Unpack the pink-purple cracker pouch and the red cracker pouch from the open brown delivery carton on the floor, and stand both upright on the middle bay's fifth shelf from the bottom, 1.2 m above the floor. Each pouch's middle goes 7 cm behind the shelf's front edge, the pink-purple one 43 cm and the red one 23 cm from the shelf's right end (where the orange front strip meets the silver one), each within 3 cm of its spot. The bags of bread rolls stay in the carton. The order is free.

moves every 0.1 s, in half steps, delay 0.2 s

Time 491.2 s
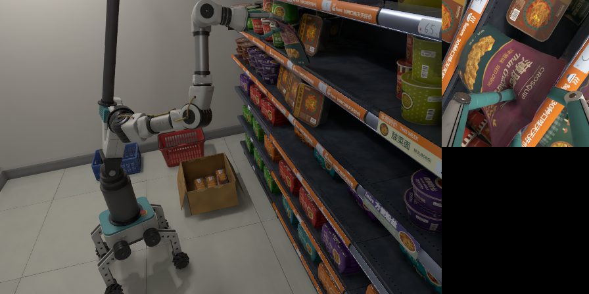C530 R553552560594529518528404506014t500495699i515509700m486510700e459618539

R552508509498500508500
R544510507497500510500
R539512507498500512500
R532516508497500510500
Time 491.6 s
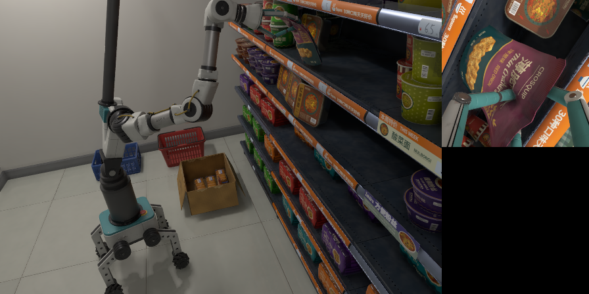C530 R564554562593533518532405506014t500495699i515509700m486510700e460613544

R523518508498500508500
R513522505499502506500
R508522502
R505522503
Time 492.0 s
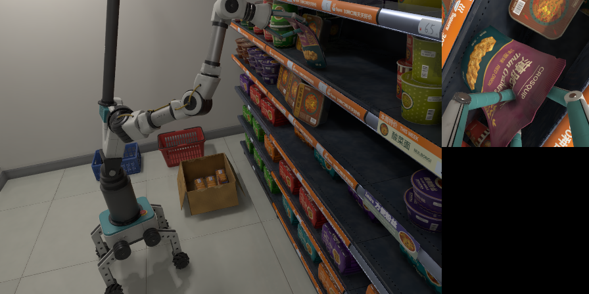C530 R569557563591538518537408508014t500495699i515509700m486510700e461611548

R505520503499500502500
R512514504500500500500
R520506506499500497500
R526502507500500496500
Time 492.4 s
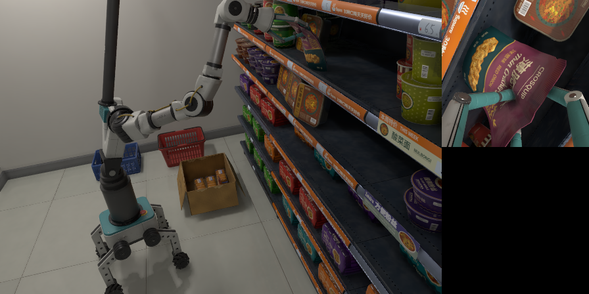C530 R571561563590540517539408507014t500495699i515510700m486510700e461613548

R530498507501500494500
R532496508501500494500
R532494508501500494500
R530494507501500494500
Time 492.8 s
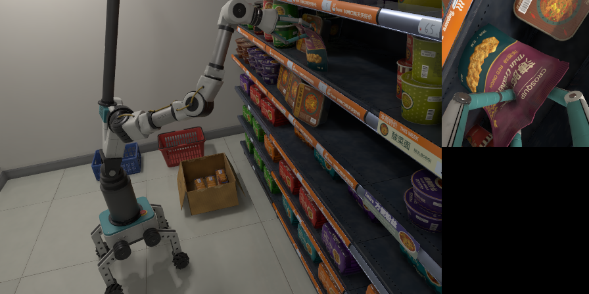C530 R576562564591537517537407507014t500495699i515510700m486510700e462613550

R530496507502500492500
R530496507502500492500
R528496506501500494500
R520496506500500496500
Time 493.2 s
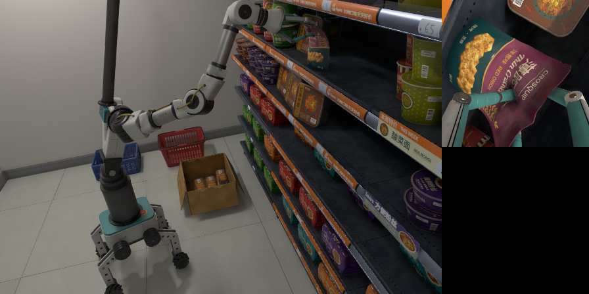C530 R581561565592535518534406506013t500496698i515510700m486510700e462612552

hold
hold
hold
hold
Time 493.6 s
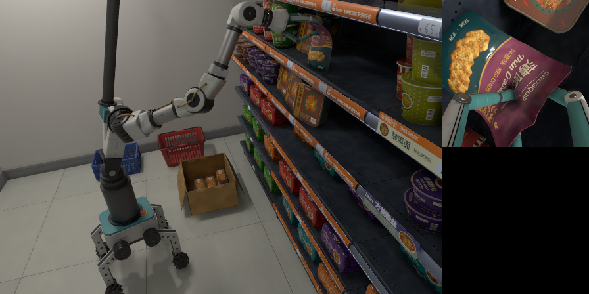C530 R585561565593533518532405506013t500496698i515510700m486510700e463611554

hold
Rt500497500i496496499m504496499
R496496503500500496500t500484501i500498499m499498499
R496494503502502492500t500478501i504501499m495501499
Rt500481501i506502500m494502500
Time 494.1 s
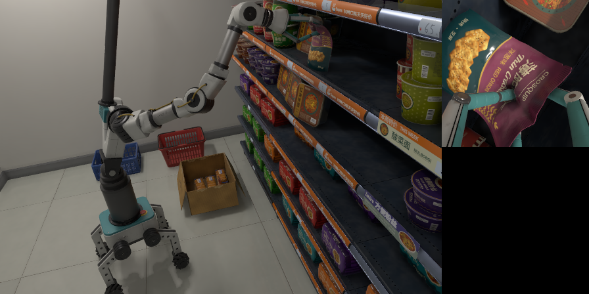C530 R585561565593532518531405506019t500485699i514509699m486508699e463611553

Rt500488500i505502500m495502500
R496496500499500497500t500495500i499499500m501500500
Rt500506499i492496498m508496498
Rt500512498i487493496m513493496
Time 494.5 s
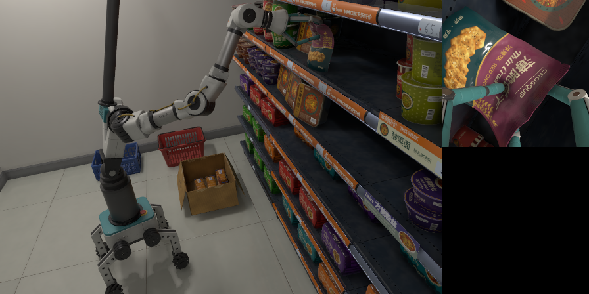C530 R585560565594529517529404505034t500473699i519511699m481511699e463614552

Rt500512498i487493496m513493496
Rm509495497
Rt500502500i507504502m493504502
hold
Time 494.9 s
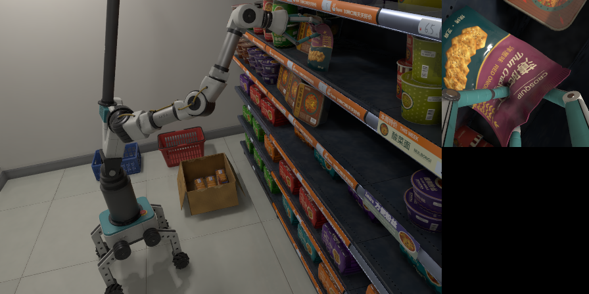C530 R585560565594529517528404506010t500486697i509505697m491505697e463614552

R496498503i507504502m493504502
Ri508504502m492504502
Ri508504502m492504502
Ri508504502m492504502
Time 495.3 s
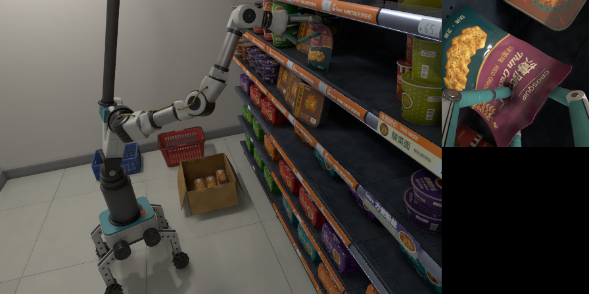C530 R585560565594529517528404506024t500486697i518511699m482511699e463614552

Ri508504501m492504501
Ri508504501m492504501
Ri508504501m492504501
Ri508504501m492504501
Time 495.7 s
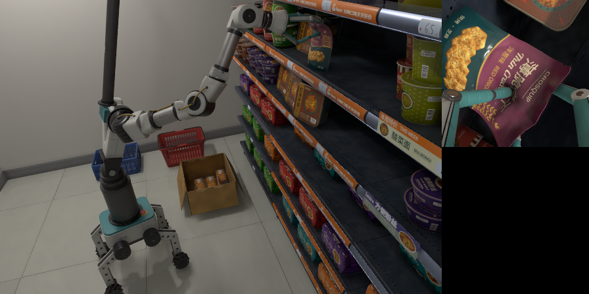C530 R585561565594529517528404506041t500487697i529517702m471518701e463614552

Ri508504501m492504501
Ri508504501m492504501
Ri508504500m492504500
Ri508504500m492504500
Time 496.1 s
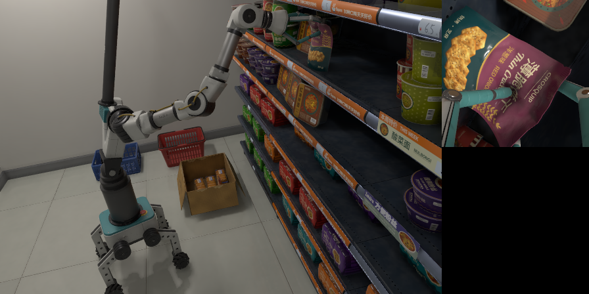C530 R585561565594529517528404506055t500487697i538522703m462522703e463614552

Ri508504500m492504500
Ri508505500m492504500
Ri508505500m492504500
R495496502i508505499m492504499
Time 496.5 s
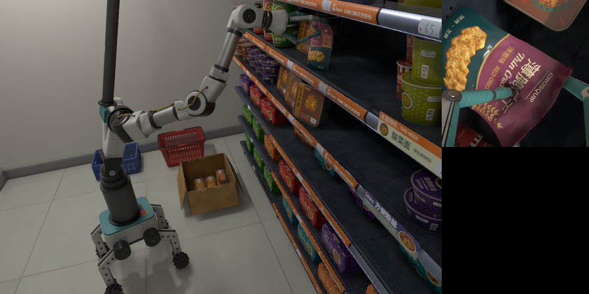C530 R585561565594529517528404506070t500487697i549528703m452528703e463614552

Ri508504499m492505499
Ri508504499m492505499
Ri508504499m492505499
R495498502i508505499m492504499
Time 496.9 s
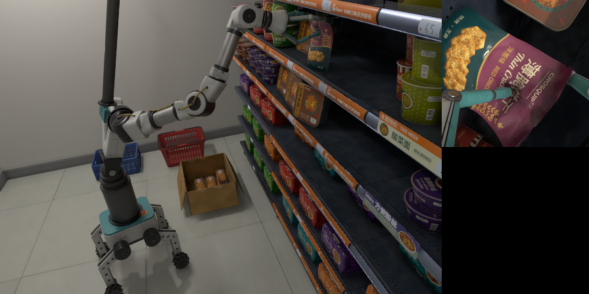C530 R585560565594529517528404506086t500487697i559534702m441534702e463614552

Ri508505498m492504498
Ri508505498m492504498
Ri507504498m493504498
R496496500501500498500i505503499
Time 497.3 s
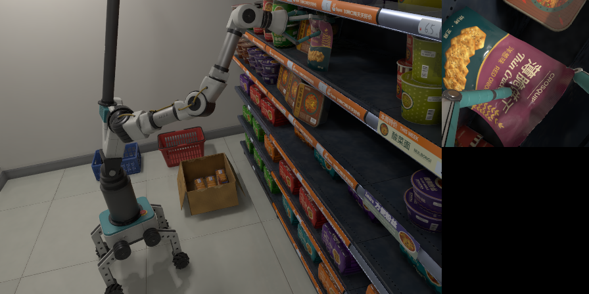C530 R585560565594529517528404506102t500487697i569540700m431539700e463614552

R493496501502500496500i504502500m497502500
R491494500502500492500
R491494500501500489500i503502500m498501500
R489492499502500488500i503502500m497502500
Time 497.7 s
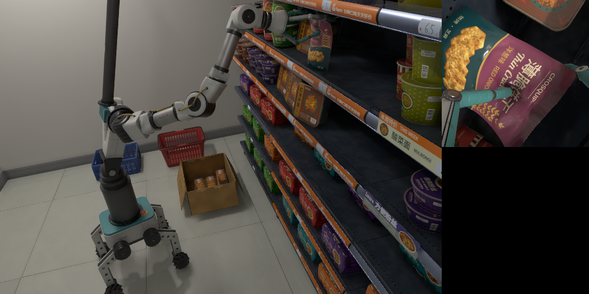C530 R585560565595527518527404505111t500487697i575543699m426543699e463616551

R489492499502500488500i503502499
R488492501504498488500i504502499m497502499
R488492501504498488500m497502499
R488492501503500490500
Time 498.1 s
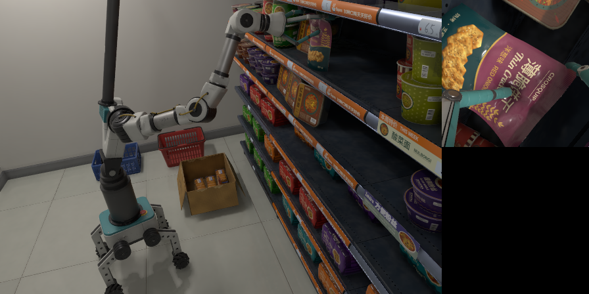C530 R584559565596520518520402504118t500486697i580546698m422545699e464621548

R487494500501500489500i502501500m498501500e497526476
R485494499500500491500
R477494497i502502499m498501500
R471496498i503502499m498501500
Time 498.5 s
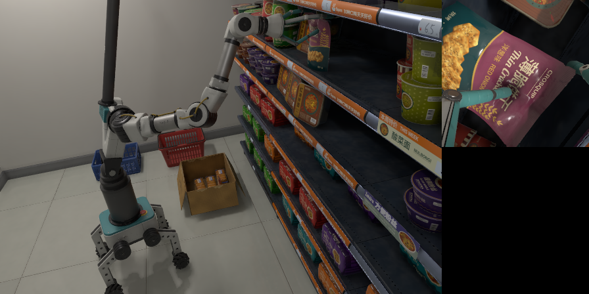C530 R582558565597515518515401503122t500486697i583548698m419547698e463624544

R467496498501500498500m498501500
R466498496m498501500
R466496496i502501500m497501499
R468496497m497502499
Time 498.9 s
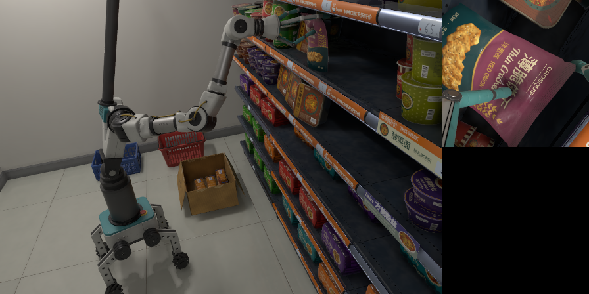C530 R578558564597514518514401502126t500486697i586550697m417548698e463627541

R476496499i502501499
Ri503501499
Rm498501499
Rm498501500
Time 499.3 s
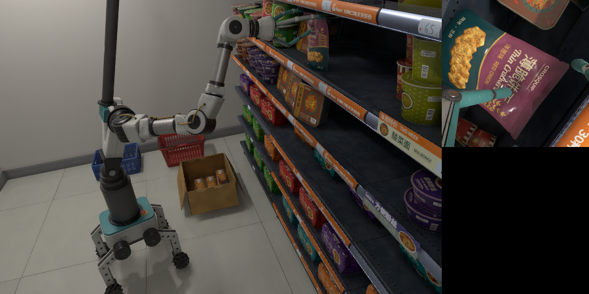C530 R575558563597514518514401502130t500486697i589551696m414550697e462628539

Ri501501500
Ri501501500m498501500
Ri502501499m497502499
Ri501501500m497502499
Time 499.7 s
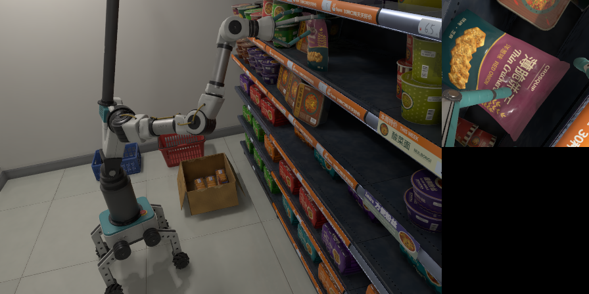C530 R575558563597514518514401502135t500486697i591553696m411551697e462628539

hold
hold
Rm499500500
R487496500
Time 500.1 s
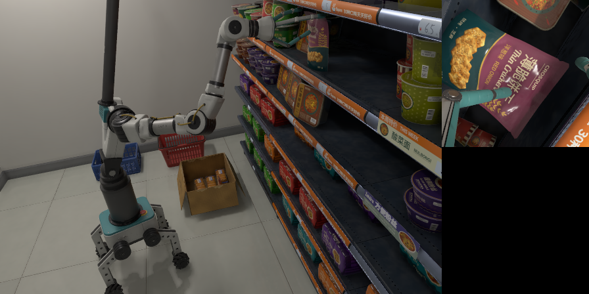C530 R575558563597514518514401502138t500486697i592554696m408553696e462628539

R468496497
R439496491
R406496484
R379494481e468528433
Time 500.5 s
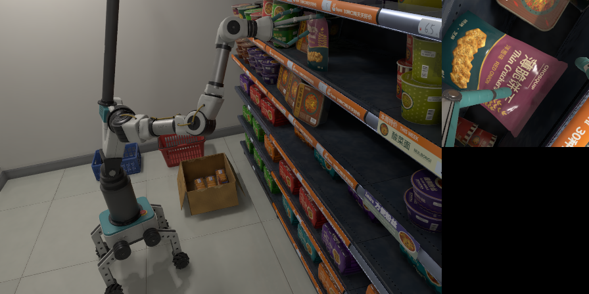C530 R571558563597514518514401502138t500486697i592553696m407553696e461629537

R361496481498498499500e461526425
R356502485497498501500e456524425
R365512494
R381526512497498505500
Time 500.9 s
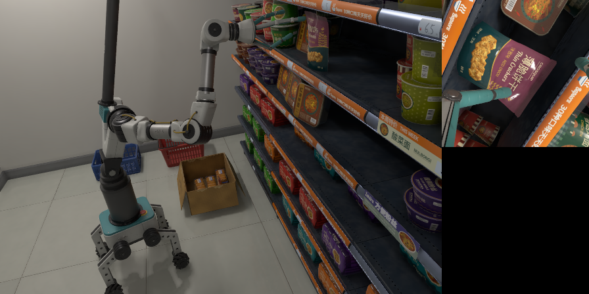C530 R552558559597513518513401502138t500486697i592553696m407553696e456633526

R403544534498496508500
R423562556497496510500
R442580576496496512500
R455592589496496512500
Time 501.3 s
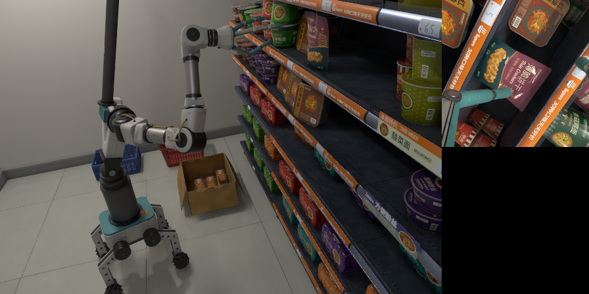C530 R534566564597517520516401504138t500486697i592554696m407553696e451637519

R465598597498494512500e490534485
R467602600497494514500
R469602601497494514500
R468604603495494513500
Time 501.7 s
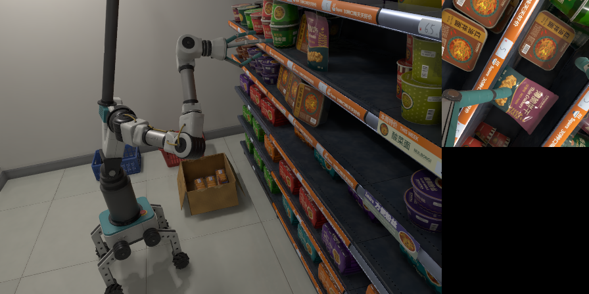C530 R529580577595522521522403506138t500486697i592553696m407553696e450642517

R470604604495494513500
R469604601495494513500
R468604603497494514500
R469604601497494514500
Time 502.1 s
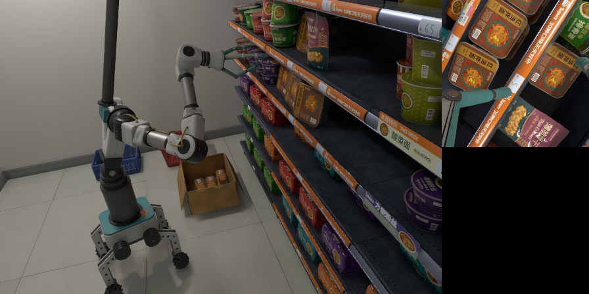C530 R524597593593529523528404509138t500486697i592553696m407553696e453647520

R468604603497494514500e522536536
R469602601496496512500e522536539
R468602603496494512500
R468604603496494512500
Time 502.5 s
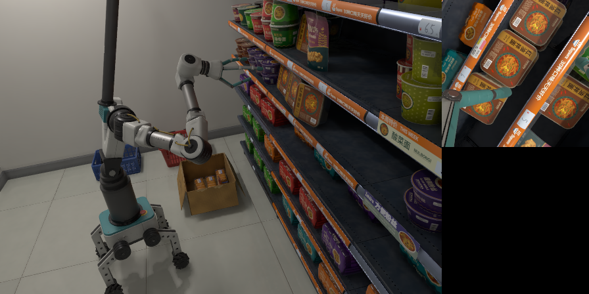C530 R520615609590536525535407511138t500486697i592554696m407553696e457652527

R469604601497494514500
R469604601497496514500
R469602601495496513500
R469604601496494512500
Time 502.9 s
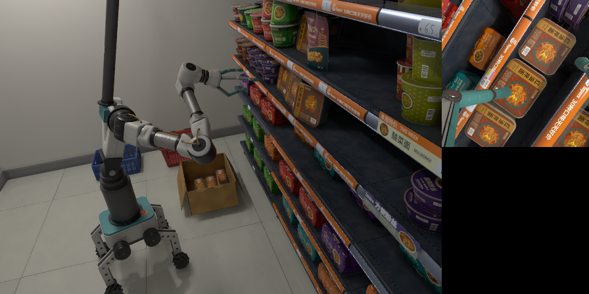C530 R515632626586543527541410514138t500486697i592554696m407553696e461658537

R469602601496494512500e516548565
R469604601498494512500e511548565
R469604601498494512500
R469602601496496512500
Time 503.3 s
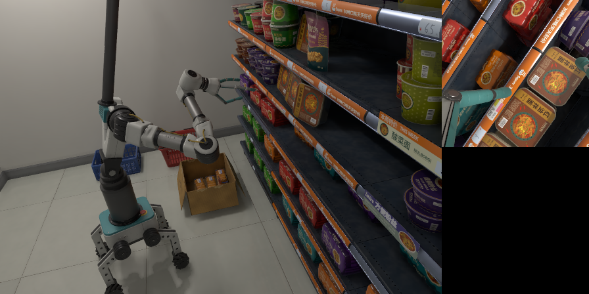C530 R510649641582549528546413517138t500486697i592554696m407553696e465666549

R469598597496496512500
R474586588497496510500
R479570570498496508500
R484548548499496506500
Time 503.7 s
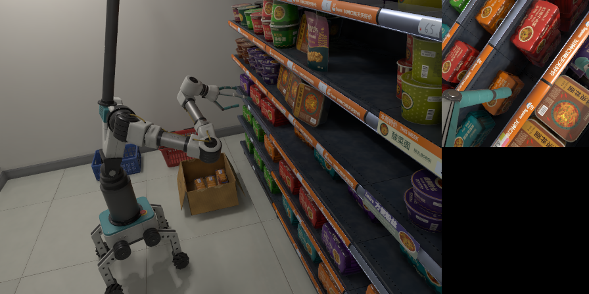C530 R506666657578555529551416520138t500486697i592554696m407553696e465674561

R488526527
hold
hold
hold
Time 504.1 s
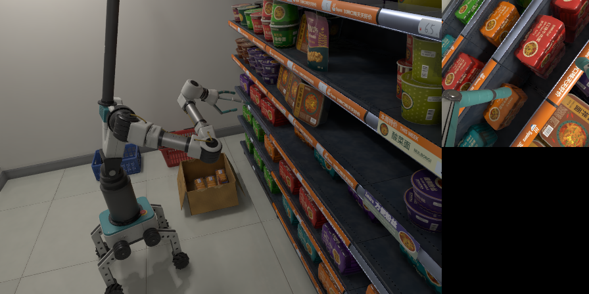C530 R504672663577557530553418521138t500486697i592554696m407553696e465677565

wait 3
R499498502
R500498500
Re500494491
hold
hold
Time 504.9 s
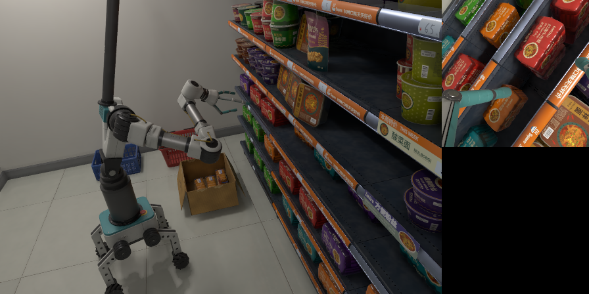C530 R504673663576557530553418521138t500486697i592553696m407553696e465677565

hold
hold
B501503505
B504509517
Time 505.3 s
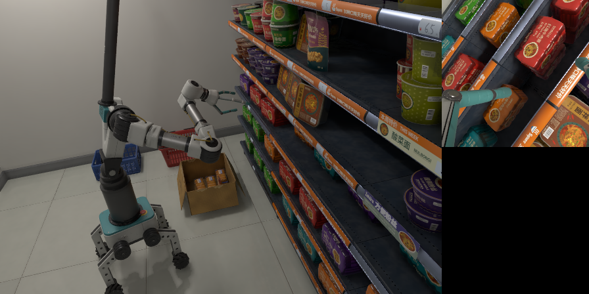C530 R504672663576557530553418521138t500486697i592554696m407553696e465676565

B507516531
B510524544
B512530555
B513534564
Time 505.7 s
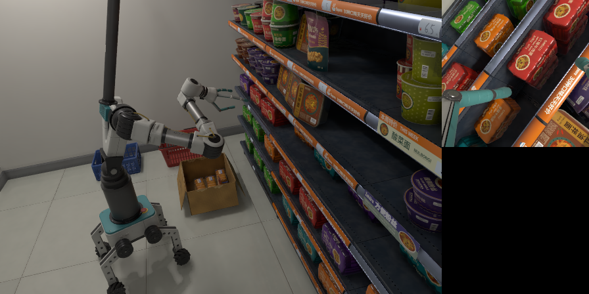C530 R499673684573557537551418525138t500486697i592553696m407553696e468676584

B514537570
B515538573
B515538574
B514537571
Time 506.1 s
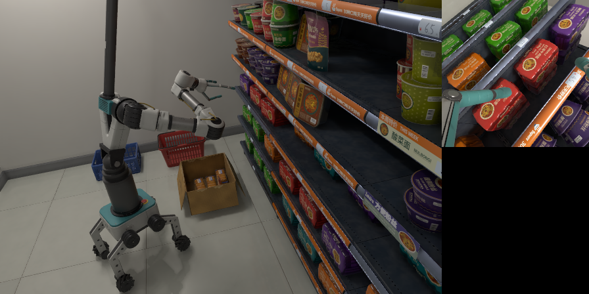C530 R473673742563557552544418537138t500486697i592553696m407553696e468676631

B513534565
B511529556
B509523546
B507517534
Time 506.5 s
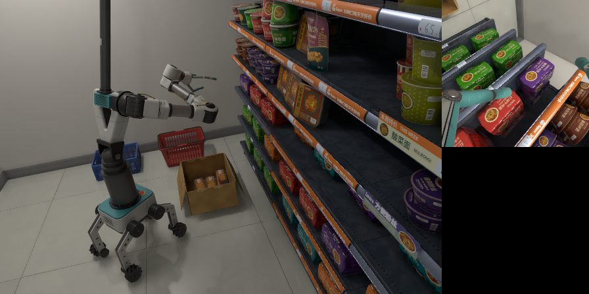C530 R444672782552557563536418544138t500486697i592553696m407553696e459676673

B504510520
hold
hold
hold
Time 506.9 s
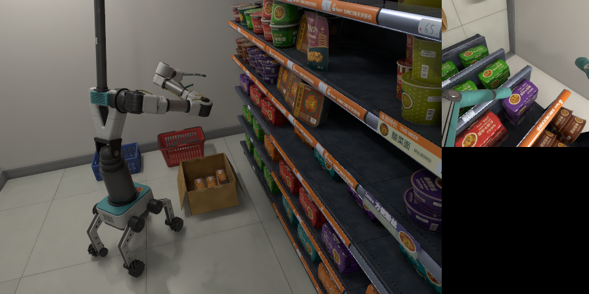C530 R435672791549557566534418546138t500486697i592553696m407553696e455676687

hold
hold
hold
R497518494499504502500t500457503i487492504m513493504
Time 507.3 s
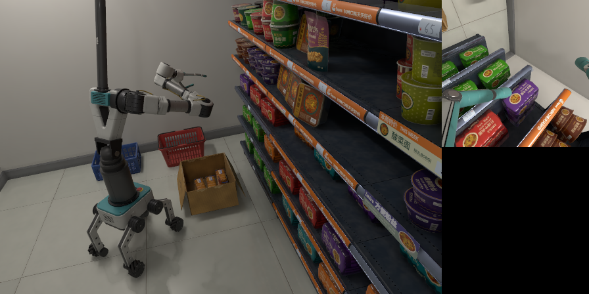C530 R436673790549557566534418546138t500486697i592553696m407553696e455676686

R499542486498508504500i482490504m518490504
R498574474497512505500i485491502m516491502
R500596466494516506500i489494500m511494500e493548462
R499616459494518508500i490494500m510494500e491554457
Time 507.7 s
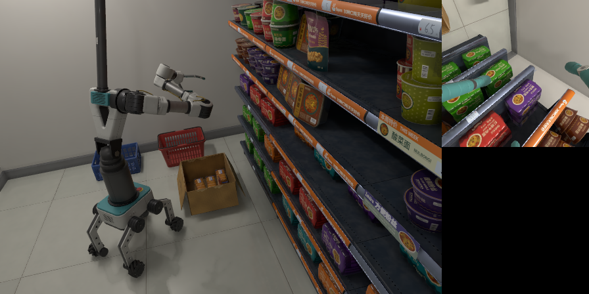C530 R436678789550559564537419545139t500445700i575543700m425543700e454679685

R500626457494520508500i490494500m510494500e489558451
R499632454494522508500i490494500m510494500e486560450
R499634454494522508500i490494500m510494500e483560450
R500634453493522510500i490494500m511494500e481556449
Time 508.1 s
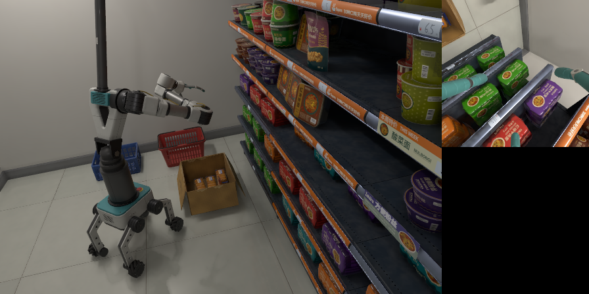C530 R437700781554563555546423543117t500444700i560535699m440535699e452688679

R502636454494522511500t500501500i499499500m501499500e481554449
R502636454494522511500t500506499i495497500m505497500e481552451
R502634454494522511500t500500499i498499500m502499500e478550452
R502636454493522510500t500498500i496498500m504498500e476546456
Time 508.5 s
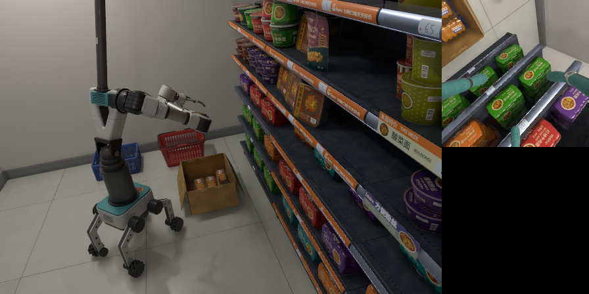C530 R438723773557568546556427540103t500447699i553530699m447530699e449697671

R501634455493522510500i497498500m503498500e475542457
R501636455494522508500e474540459
R502636454493522510500e473538461
R502636454493522510500e474538464
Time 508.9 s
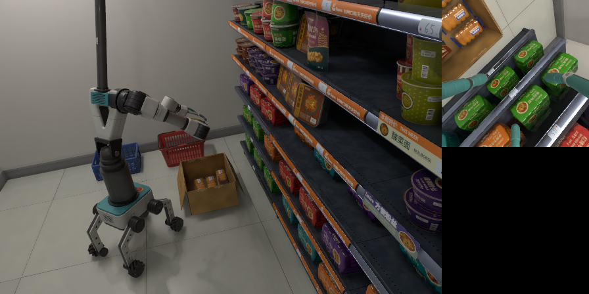C530 R438742766558572538563431536100t500444699i550528699m451528699e445704664

R502634454494522511500e473536465
R502634454495522509500e473534470
R502634454495522509500e472534472
R502636454493520510500e470532475
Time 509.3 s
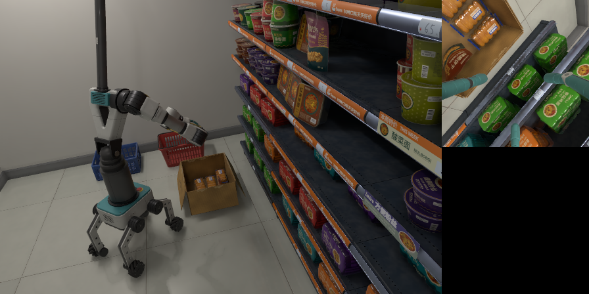C530 R439767758558577527571436529100t500444699i549528699m451528699e441710659

R504636454493520510500e470532480
R505636457494520508500e467530485
R502634462495518509500e466530491
R502630470496514507500e465530497
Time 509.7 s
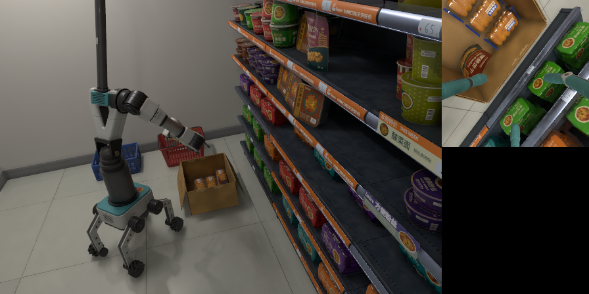C530 R440786751557580519577440524100t500444699i549528699m451528699e436715656

R501624476497512505500e465528502
R500618482498508504500e464528508
R500610487e467526512
R497594492e470522514
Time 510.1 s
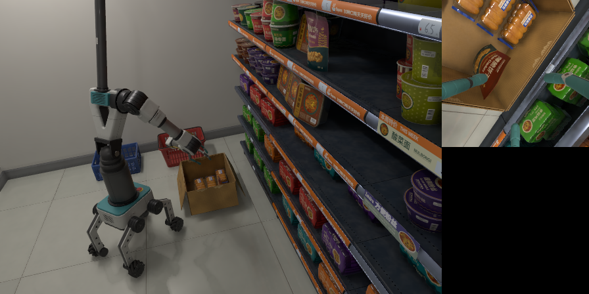C530 R440807747555582513580443519100t500444699i549528699m451528699e430720656

R500572496
R498542499
hold
R498506499
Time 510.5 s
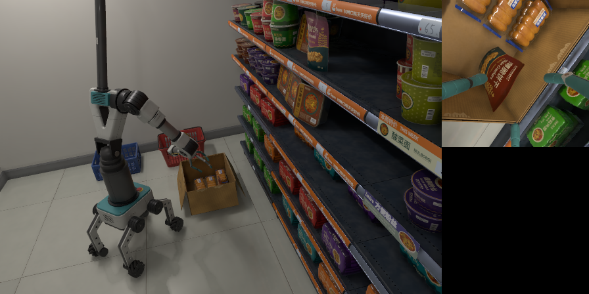C530 R440820745555583512581444519100t500444699i549528699m451528699e426723658

hold
hold
hold
hold
hold
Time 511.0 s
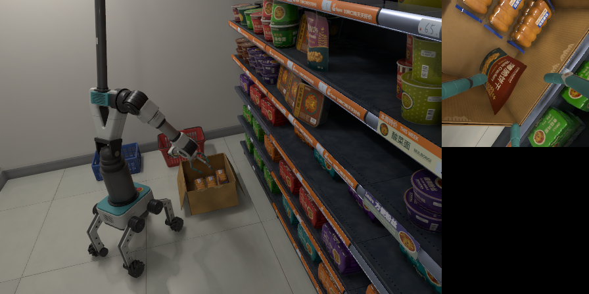C530 R440821745555583512581444519100t500444699i549528699m451528699e426723658

R500498500
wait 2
R515510497t500505500i496498500m504498500
R531522492
R550538486t500504500i496498500m504498500
R562546481t500504500i495497500m505497500
R569550480t500501500i498499500m502499500
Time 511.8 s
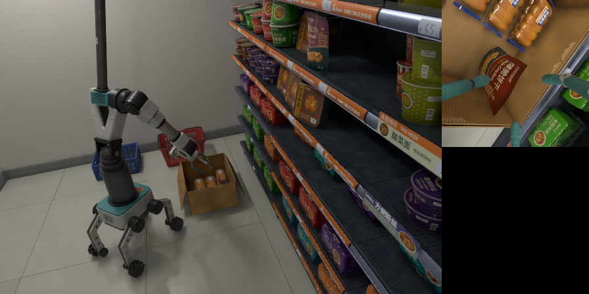C530 R445825744555583512581444519090t500449699i545526699m455526699e426723657

R569552480e507494504
R564554482502498501500
R558554485
R543554487
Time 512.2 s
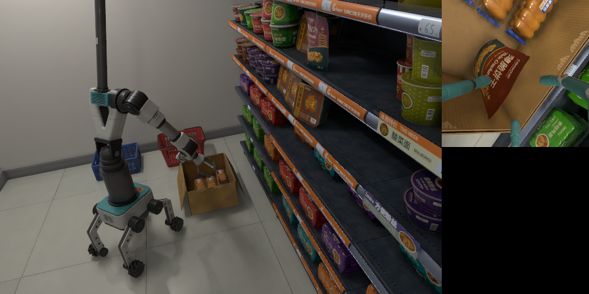C530 R456834741555583512581444519087t500450699i543525699m457525699e427723658

R529550493
R514550494
R506552497
R504554497
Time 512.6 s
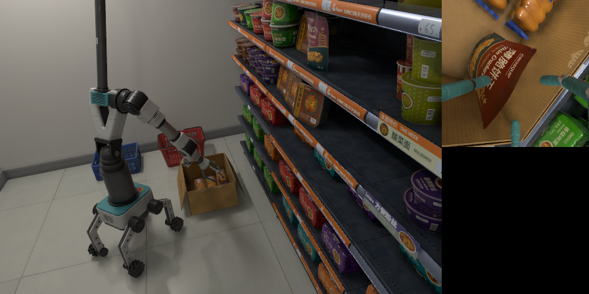C530 R461842740554583513581444519087t500450699i543525699m457525699e424724660

R500554500
R498550499
R498544499
R498530499
